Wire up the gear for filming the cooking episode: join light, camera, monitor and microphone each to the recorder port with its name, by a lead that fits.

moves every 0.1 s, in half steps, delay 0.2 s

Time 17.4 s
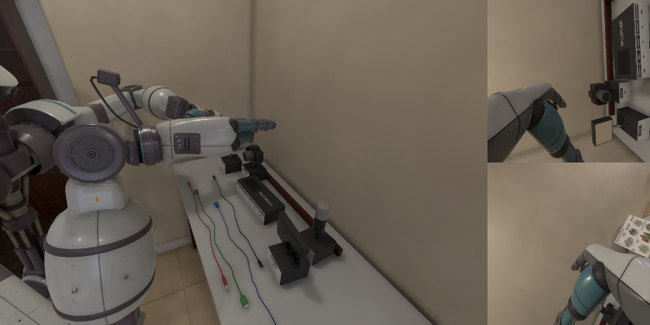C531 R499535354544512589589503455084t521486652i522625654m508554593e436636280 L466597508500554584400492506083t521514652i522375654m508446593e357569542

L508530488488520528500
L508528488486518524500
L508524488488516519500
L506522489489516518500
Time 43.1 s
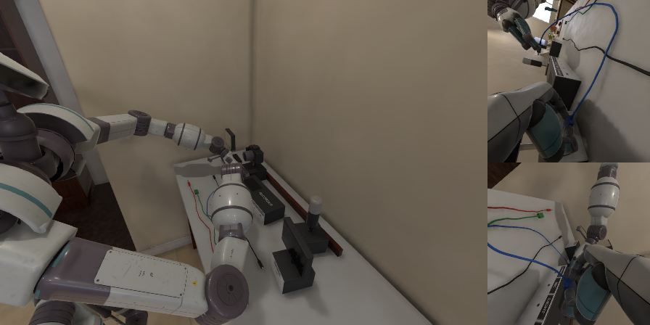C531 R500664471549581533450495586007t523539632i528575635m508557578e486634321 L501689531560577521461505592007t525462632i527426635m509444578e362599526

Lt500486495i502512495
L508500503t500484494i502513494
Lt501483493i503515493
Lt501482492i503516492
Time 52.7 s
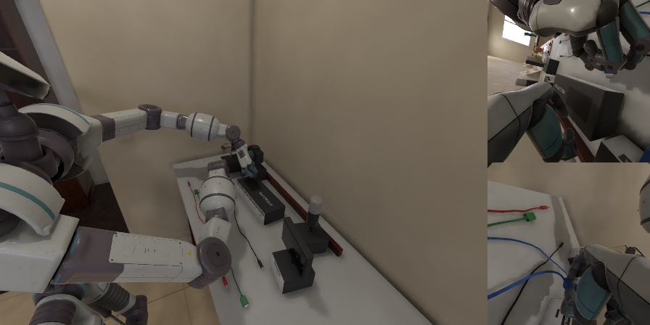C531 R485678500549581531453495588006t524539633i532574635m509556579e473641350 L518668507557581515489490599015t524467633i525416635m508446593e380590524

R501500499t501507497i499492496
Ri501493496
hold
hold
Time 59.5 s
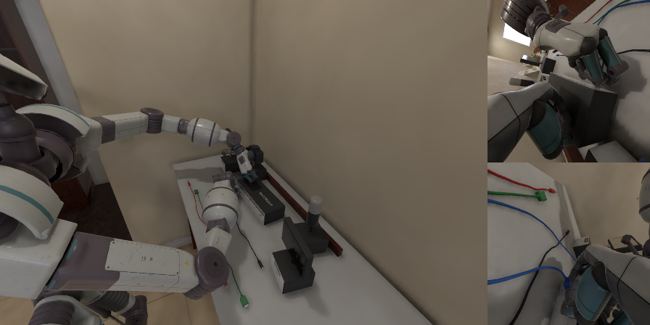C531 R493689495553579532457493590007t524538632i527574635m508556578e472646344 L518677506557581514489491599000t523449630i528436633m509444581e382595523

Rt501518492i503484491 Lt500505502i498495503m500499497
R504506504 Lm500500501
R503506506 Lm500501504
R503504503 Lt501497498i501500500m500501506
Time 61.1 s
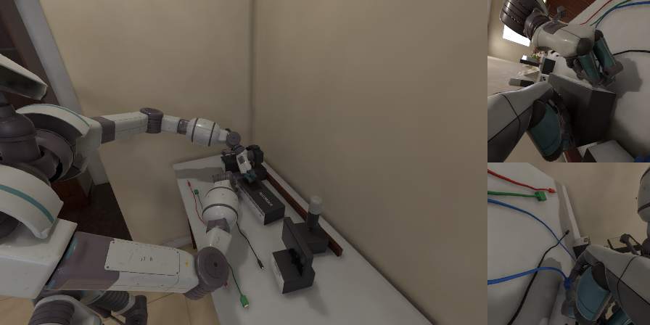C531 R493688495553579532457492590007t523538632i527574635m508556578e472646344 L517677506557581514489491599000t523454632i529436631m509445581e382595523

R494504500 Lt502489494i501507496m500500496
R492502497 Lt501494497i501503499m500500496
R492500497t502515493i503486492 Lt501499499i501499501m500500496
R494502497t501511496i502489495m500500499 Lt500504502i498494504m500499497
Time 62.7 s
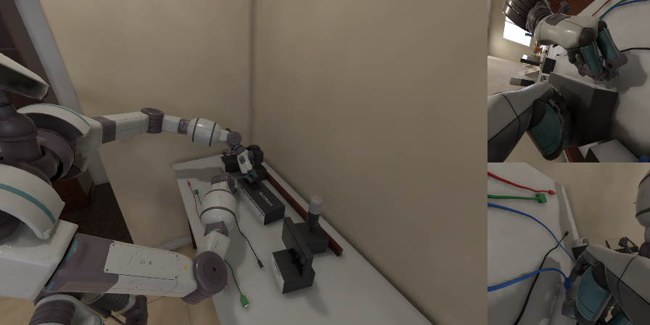C531 R492688494555575536458487590007t522538632i527574635m508556579e469651340 L518677506557581514489491599000t523454631i530435631m509446583e382595523

R504504502506500497500t502514494i502487493 L500516500t500498500i499497503
Lt500497500
Rt501509497i502491496m500500499 Li499498503
Rt501507498i501493497 Lt500497500
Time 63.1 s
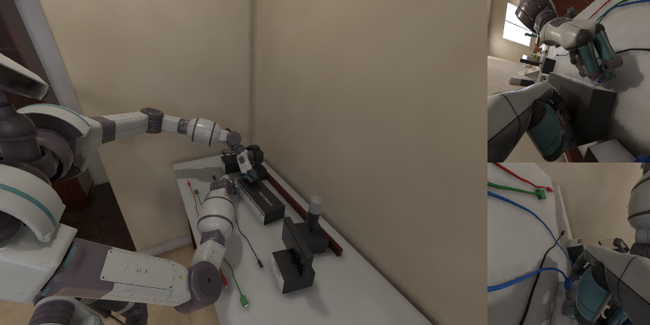C531 R493688495557571542458481589007t523538632i527574635m508556579e467653338 L518677506557581514489491599000t523454633i529435632m508446593e382595523

hold
Rt501507497 Lt501500500i499495503
Lt501500499i500496502m500500499
R504504502 Lm501500497
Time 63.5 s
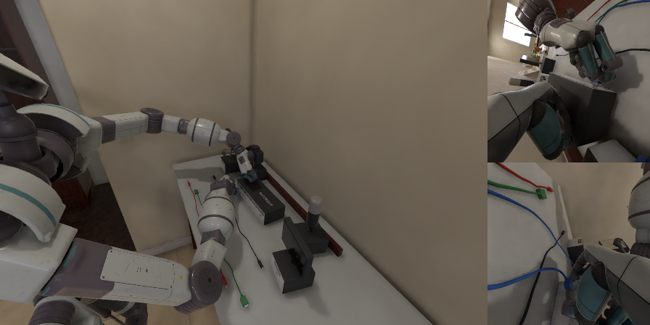C531 R493688495557571542458481589007t523538633i527575635m508556578e467654338 L518677506557581514489491599000t523453633i529436632m508446593e382595523

R506504503 Lt501497498i500499502m501500496
R507502505 Lt502490495i501505499m500500496
R508502506t501508497i501492496m500500501 Lt503484491i502511495m500500496
R510504505t502510496i502490495 Lt502487493i501509496m500500496
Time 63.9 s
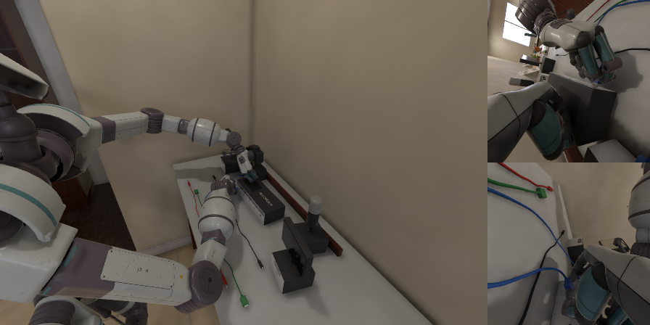C531 R493688495557571542458481589007t523538632i527574635m508556578e467653338 L518677506557581514489491599000t524452632i529436632m509446589e382595523

R507504505t501512495i502489494 Lt501492496i501505498m500500496
Rt502514495i503487494 Lt501497499i501501500m500500496
Rt502516494i503485493 Lt500502501i500496503m500500496
Rt502518493i503484492 Lt500503501m500500496
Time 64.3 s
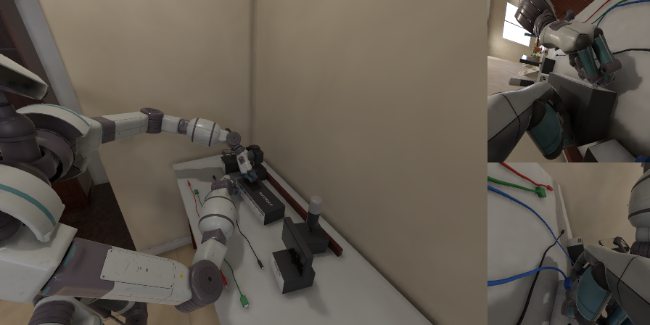C531 R494688495557571542458481589007t523538632i527574635m508556579e468653338 L518677506557581514489491599000t524451631i529436632m509446584e382595523

Rt502518492 Li499495503m500499499
Lm500499502
R508504506 Lt501494497i500501500m500500504
R510504507 Lt502487494i502507497m500500502
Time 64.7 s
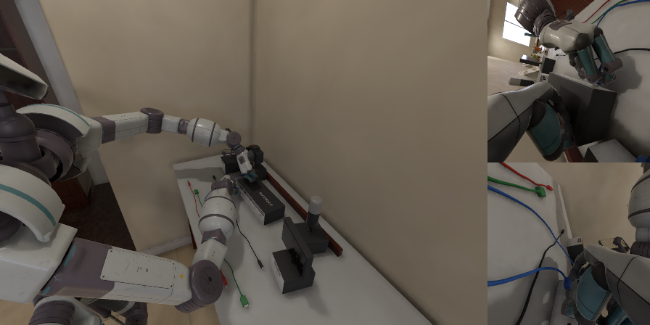C531 R494688495557571542458481589007t523538632i528574635m508556579e468653338 L518677506557581514489490599000t524454632i529435632m509445581e382595523

R514504509 Lt503484491i503511494m500500499
R517506509 Lt502489494i501507496m500500496
R518506511 Lt501494497i501503499
R519506512 Lt501499499i501499501m500500497
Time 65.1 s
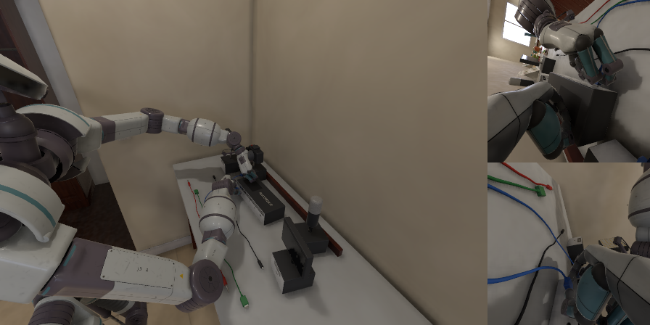C531 R495688495557571542458481589007t524538632i529574635m508556579e468652339 L518677506557581514489491599000t523450631i528436632m509445582e382595523

R521506511 Lt500504501i499495503m500499497
R518506511 Lt500504501i499494503m500499498
R512504508 Lm500500502
Rt503517493 Lt500499500i499497502m500501505
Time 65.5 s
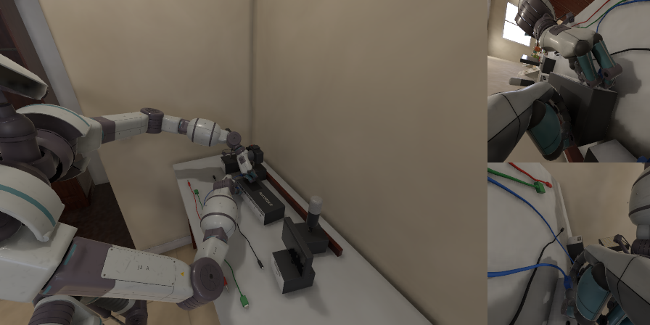C531 R496688496557571542458482589007t523538632i529574635m508556579e469651340 L518677506557581514489491599000t524453631i529435632m509444578e382595523

Lt502491496i501504499m500501505
Lt502484492i501510495m500500502
Lt502486493i501510495m500499497
R515504508 Lt501492496i501505498m500500496
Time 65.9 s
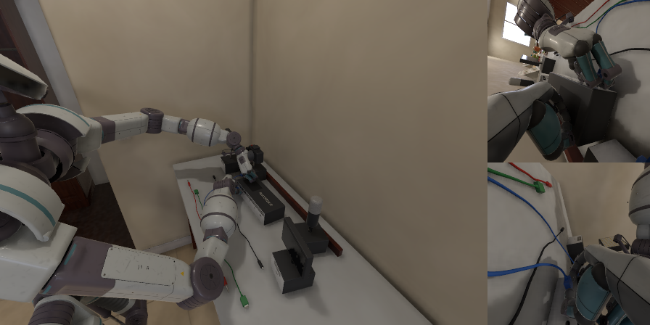C531 R496688496557571542458482589007t524538632i529574635m508556579e469652340 L518677506557581514489491599000t524450630i529436631m509445583e382595523

Lt501497499i501502500m500500497
R517504509 Lt500502500i499497502m500499497
R518506511 Lt500505501i499494503m500499497
Lt500504501i499494503m500500501
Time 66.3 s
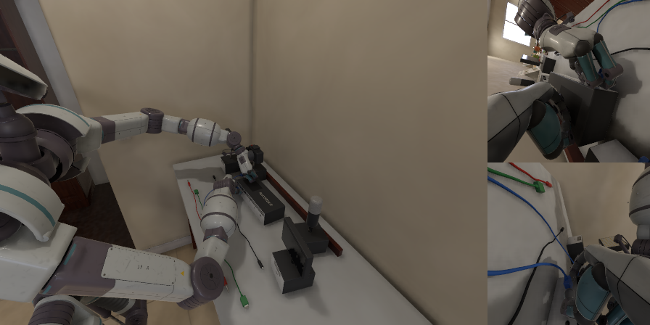C531 R496688496557571541458482589007t524538632i529574635m508556579e469651340 L518677506557581514489491599000t524451631i530436632m509445578e382595523

Lm500501505
Lt501495498i500501500m500501506
Lt502487494i501508497
R513504505t501510497i501491496 Lt502483492i502512494m500499500
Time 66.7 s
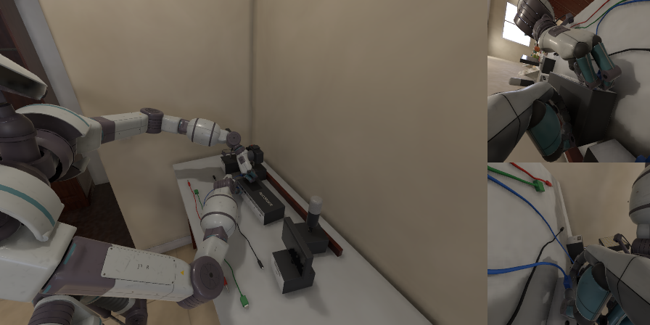C531 R497688497557571541458482589007t525538632i529574635m508556579e469651340 L518677506558581514489491599000t524454631i529434632m509445582e382595523

R506504503t500501500i500499500 Lt502488494i501510495m500499497
R501502501t500499500i500501500 Lt502492497i502505498
Rt500499500 Lt501497499i501502500m500500497
Rt500499500i500501500 Lt500502500i500498502m500499497
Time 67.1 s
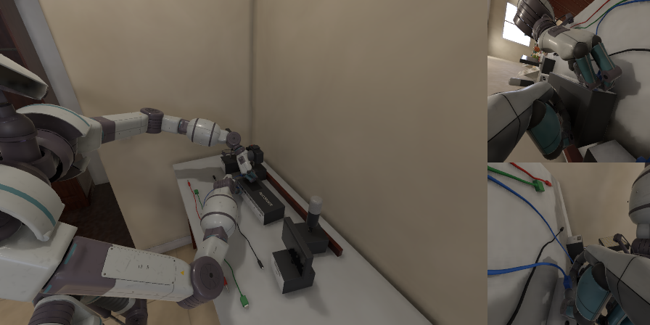C531 R496688497557571541458482589008t524538632i529575635m508556579e469651340 L518677506558581514489491599000t524450630i529435632m509444580e382595523

Rt500498500 Lt499505501i498494503m500499497
Rt500495500i499504499 Lm500500501
Rt500494501i499508500m500499506 Lt500502501i499495503m500502504
Rt500494501i498507500m500498509 Lt501495498i500501501m500502506
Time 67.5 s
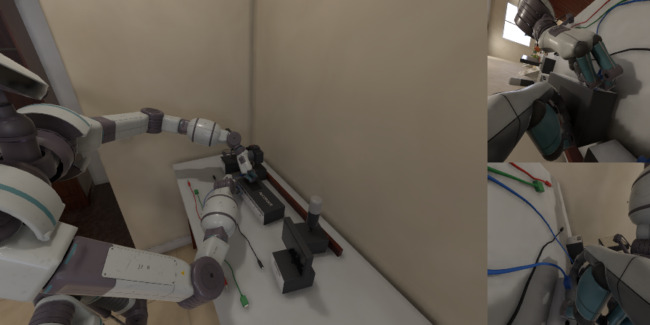C531 R496688497557571542458481589012t525535632i529577635m508556579e469651340 L518677506557581514489491599000t523454631i529434632m509444577e382595523

Ri498503500m500498509 Lt503487494i502508497
Rt499497501i498500500m500500507 Lt503483492i503512495m500499500
Rm500500503 Lt502488494i501510496m500499497
Rt499499501m500500504 Lt502492497i502506498m500500496
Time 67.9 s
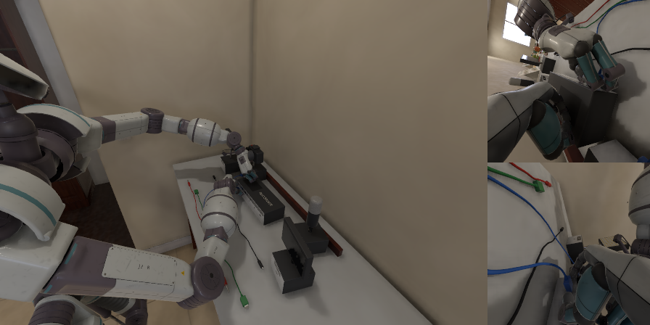C531 R497688496557571542458481589019t525530633i526583635m508554589e469651340 L518677506557581514489491599000t524450630i529435631m509445583e382595523

R501500501t500502501i500501500m500500503 L500510503t502495497i502503498m500500499
R499494499t500501500i500499500m500500502 L499504501t501504500i500495501m500501504
R493484495t499504499i500497499m500500498 L496496501501500501500t499514502i498485503m500501511
R481472491t499502500i500501500m500500501 L494482500500498500500t499518503i498480504m500500511
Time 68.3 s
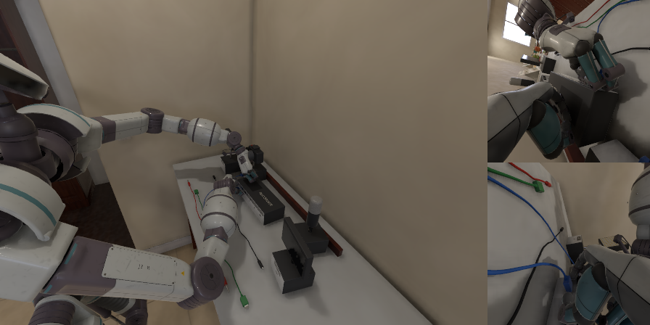C531 R496687496557571542458481589018t525531634i526583635m508554593e469652339 L519677506557581514489491599000t524451630i530435631m509445581e382594523

R475470479497504503500i500502500m500500501 L486470499500494503500t500513502i498483504m500499508
R482476462493512507500 L465464503501486507500t500506501i498494501m500500504
R494484446487520512500 L439466502501478510500t500501500i498500500
R504492431481528515500 L415474505502468514500t500499500e423446522
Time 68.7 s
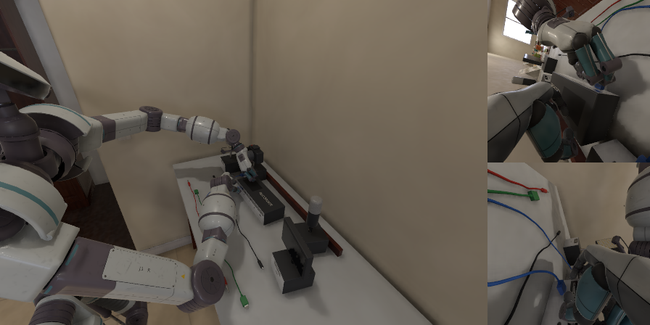C531 R493682492557573538462482591016t524533634i526584635m508554593e468653336 L515672507554582517484490598016t524467633i527415636m509445593e378591525

R512500424478534515500 L402484509504460516500i499502500e417444519
R516504420478536515500 L402488512502458514500i500502500
R519506417480538513500 L405496512504458513500t500499500
R523508416480538511500 L410500512504458510500
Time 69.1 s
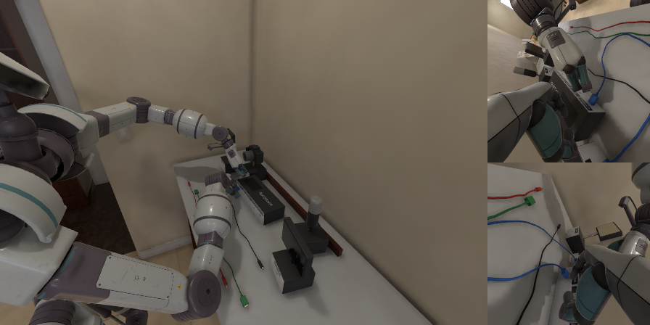C531 R494681476554583516484492598016t524533634i526584635m508554593e466656332 L495667509540586532460485590014t524466633i526417636m509446593e360580529

R523508416481538509500 L413502512505456509500
R523508413481538506500 L415506514505456506500t501499500i500501500
R525510409484540504500 L415510514507454505500
R526514405486542502500e494510467 L413514515507452502500t500499500
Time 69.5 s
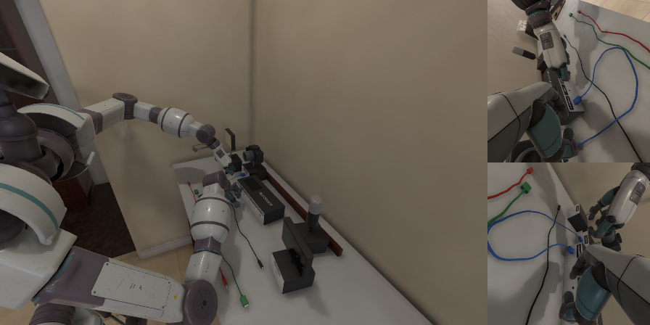C531 R498682457549587492510504599016t524533634i526584635m508554593e464659327 L476667513523586545435479573013t524466633i526418635m509446593e344577530

R528514401487544501500e494512462 L413518515507450499500
R531512398492544500500 L415524514506450495500
R530516394494546497500 L415528511506448492500
R533514394497546494500 L416530509506448489500
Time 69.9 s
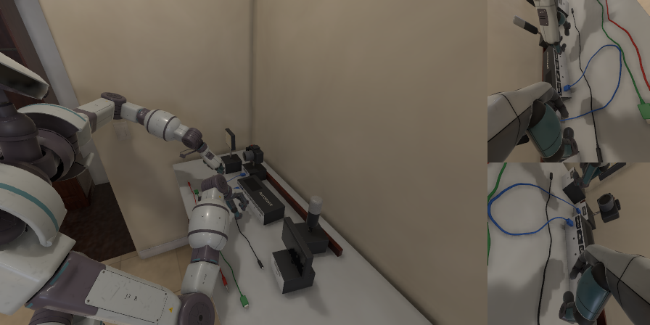C531 R504684435542586472539511591016t524533634i526584635m508554593e462662318 L457671517505584554414477545012t524465633i526419635m509446593e330577528

R530514394500546494500 L420532508503448486500
R530514396503548494500e478516444 L422538507502448485500
R528514398507546493500e477514442 L423540503502448482500
R528512401512546492500e471516439 L428540498499448479500
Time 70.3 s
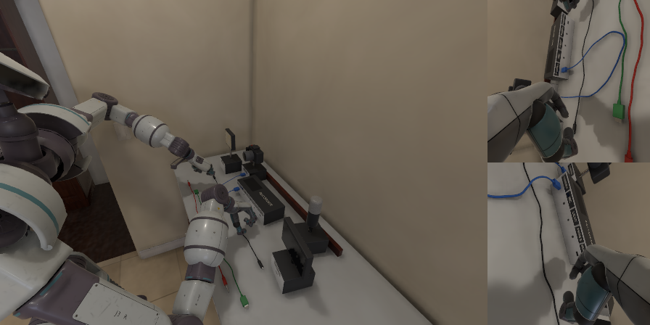C531 R509686412533586461567507573016t524533634i526584635m508554593e457666306 L439677519492583555401485508012t524465633i526419635m509446593e320577526

R524510405514544492500 L432540494497450476500
R523506413517540492500 L435538492495454477500
R517506427516534494500 L445534491495462480500
R512506448512526495500 L461526493495472486500
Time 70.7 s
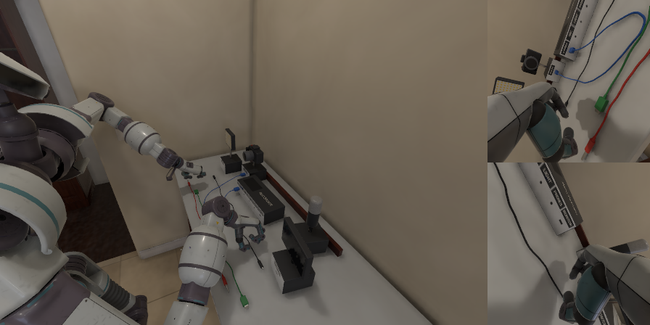C531 R514687393526589462587496550016t524533634i526584635m508554593e450670294 L424685518487586549404502473012t524465633i526419635m509446593e316577525

R507504469507516496500 L478514496498484491500
L490508501
L497504500500498500500
L500502500
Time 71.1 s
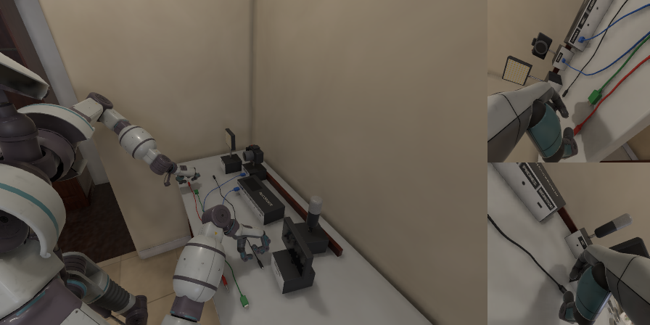C531 R515688385523591465592491538016t524533634i526584635m508554593e446671289 L418689517488588546409508460012t524465633i526419635m509446593e315577525

R500502500
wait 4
R499500499
hold
hold
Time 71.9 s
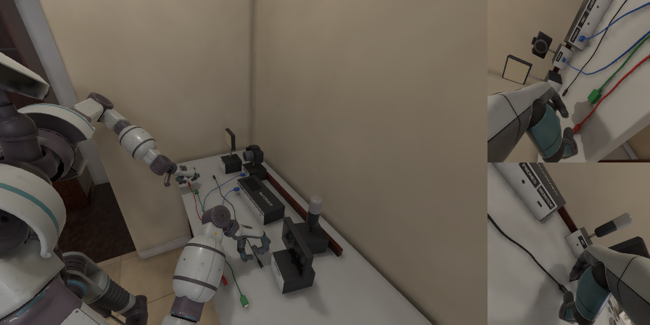C531 R515688385523590464592491538016t524533634i526584635m508554593e446671289 L418689517487588546409508460012t524465633i526419635m509446593e315577525

hold
L500506506
L498516510
R500500500 L495526515500502500500
L495532518
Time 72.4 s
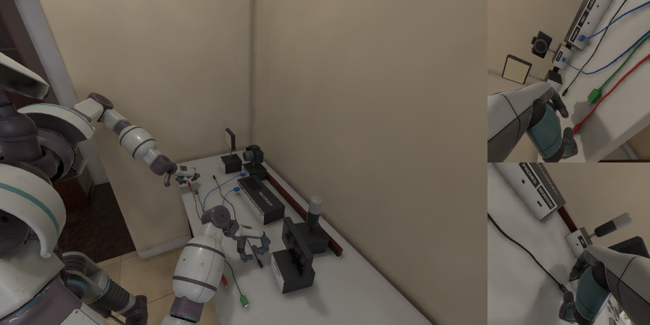C531 R515688385523590464592491538016t524533634i526584635m508554593e446671289 L418690518487588546409508460012t524465633i526419635m509446593e315577525

L497534514
L498528507
L500520503
L501512501
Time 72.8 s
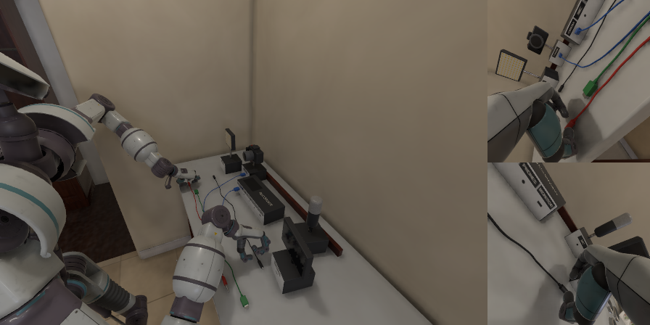C531 R515688385523590464592491538016t524533634i526584635m508554593e446671289 L417697521488588546409508460012t524465633i526419635m509446593e317579525

L500510500t501500501
hold
Lt502500502
hold
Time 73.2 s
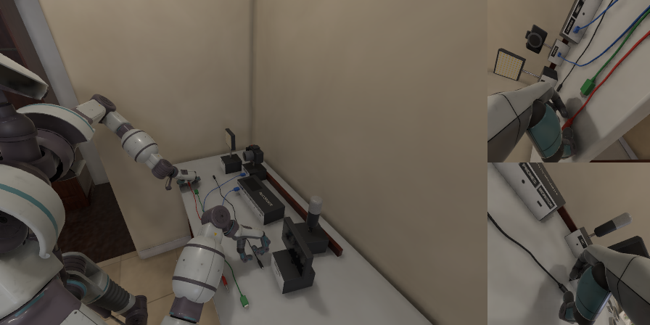C531 R515688385523590464592491538016t524533634i526584635m508554593e446671289 L418697520488588546409508460011t523464632i526419635m509446593e318579525

Li500502500
Lt502496501i501505500
hold
Li501505500
Li500505500
hold
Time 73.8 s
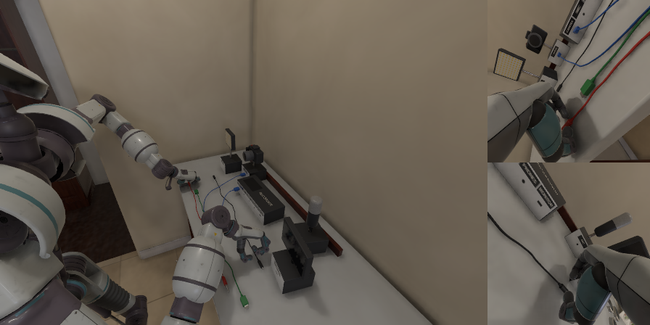C531 R515688385523590464592491538016t524533634i526584635m508554593e446671289 L418697520488588546409508460007t523461633i526422635m509446593e318579525

Lt501498501i500504501
Lt501497501i500504501
Li500505500
Lt501496500i501505500
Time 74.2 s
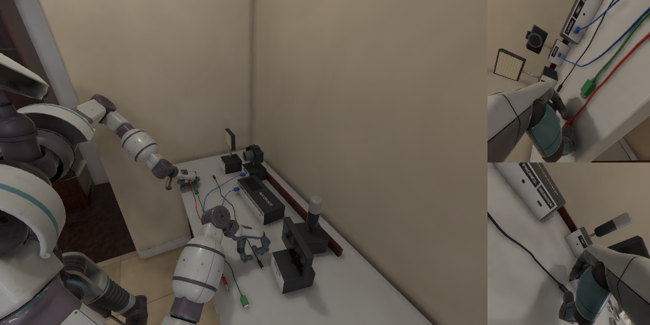C531 R515688385523590464592491538016t524533634i526584635m508554593e446671289 L418697521488588546409508460003t523459633i527425635m509446593e318579525

Lt501496500i501505500
Lt501500500i501505500
Lt501500499i500502499m500500499
Lt501495497i501506497m500500497
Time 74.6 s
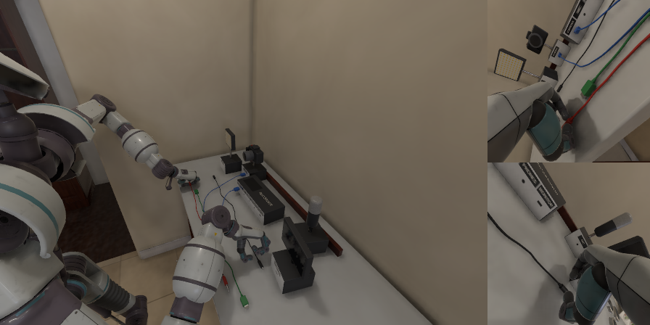C531 R515688385523590464592491538016t524533634i526584635m508554593e446671289 L418697521488588546409509460000t523456633i527428635m509446593e318579525

Lt502490495i502510495m500501496
Lt502489495i502511495m500501496
Lm500500496
Lm500500496
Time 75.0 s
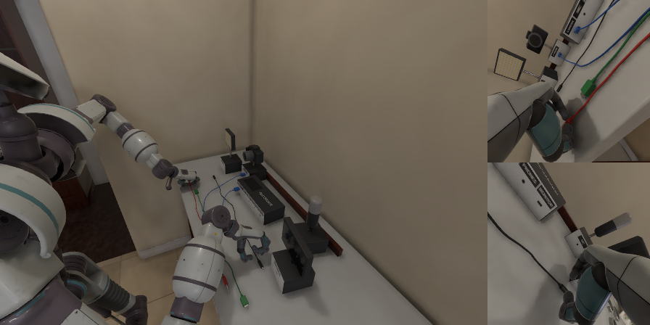C531 R515688385523590464592491538016t524533634i526584635m508554593e446671289 L418697521488588546409508460000t523456632i527428634m509447589e318579525

Lm500500496
Lm500500496
hold
L497508500m500500496
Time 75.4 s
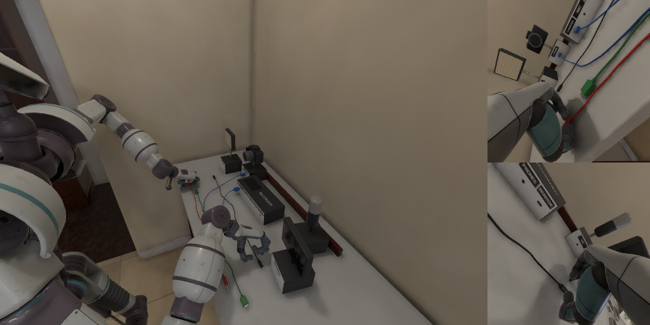C531 R515688385523590464592491538016t524533634i526584635m508554593e446671289 L418697521488588546409508460000t523456632i527428634m509446584e318579525

L497502500
L496492498
L497478500m500499498
L499464499501502501500t502490496i502509496
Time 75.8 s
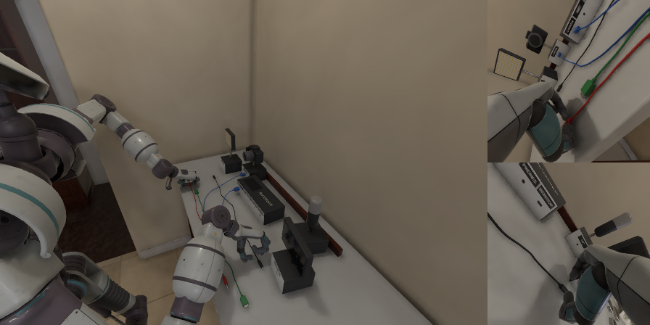C531 R515688385523590464592491538016t524533634i526584635m508554593e446671289 L418697521488588546409508460000t523456633i527428635m509446580e317579525

L503460492503508506500t502494498i501506498m500498498
L509460481504514513500t502496498i501504498
L520464468505524523500t501496498
L529468457505532528500
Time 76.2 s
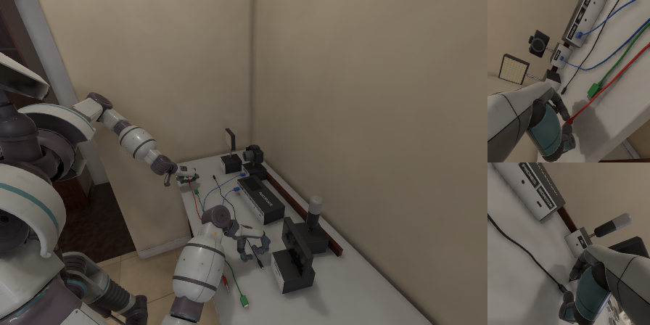C531 R515688385524590464592491538016t524533634i526584635m508554593e446671289 L418689519487587548406505466000t524457633i527429635m509444578e314576525

L540470449503538530500t501494498i501505498
L549470444500542530500t501493497i501506497
L561472439496546525500t501492497i501508497e549506512
L565474438495548521500t501491496i501509496
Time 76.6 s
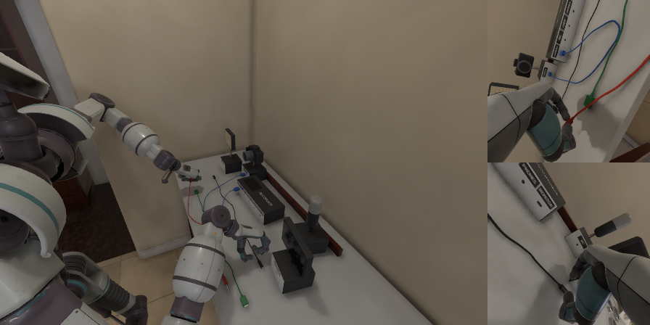C531 R515688385524590464592491538016t524533634i526584635m508554593e446671289 L426682509483582554401485492000t524456633i528429635m509444578e320578526

L576474435494550517500t502489495i501510495
L582478433491550514500t502488494i501511494
L586482437490548509500t502487494i502511494
L590486439488550505500e573502509
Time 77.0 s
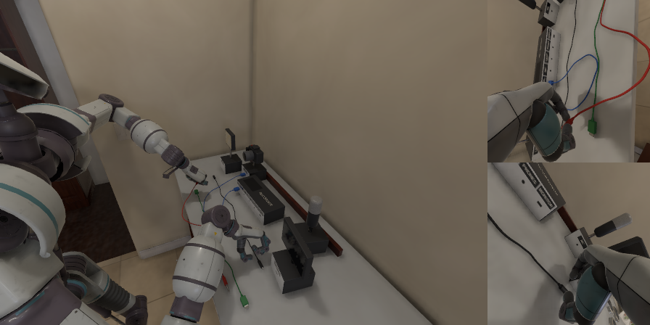C531 R515688385524590464592491538016t524533634i526584635m508554593e446671289 L441677495492583556408473527000t523457633i527429635m509444578e332580528

L593492439487550501500e576500506
L596496442487548498500e575502504
L596500444489548494500e574504500
L594508446489548491500e577506497
